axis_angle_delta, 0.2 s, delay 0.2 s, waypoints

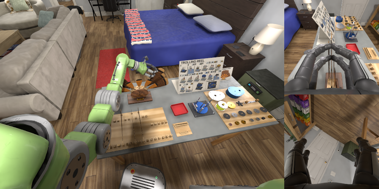R 180 -760 276, 11 -63 -77, 63 64 -44, 126, tips 18 -74 147, 18 74 147, -18 74 147, -18 -74 147. L 739 50 270, 32 -81 -49, -93 -36 -2, 0, tips 19 4 146, 18 -7 146, -18 -6 146, -18 5 145. Base. Head 12 52. Camera 107 14 803, 60 13 -79, 21 -98 0

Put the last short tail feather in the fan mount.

right position: 0.0 0.1 0.1; thumb: 0.0 0.0 0.0; index: 0.0 0.0 0.0; middle: 0.0 0.0 0.0; ring: 0.0 0.0 0.0
left position: -0.2 0.3 -0.4; thumb: 0.0 -3.1 -2.3; index: -0.1 4.4 -3.9; middle: 0.0 4.3 -3.8; ring: 0.0 -4.1 -3.2
base: 0.0 0.0 0.0
head: -0.1 0.0
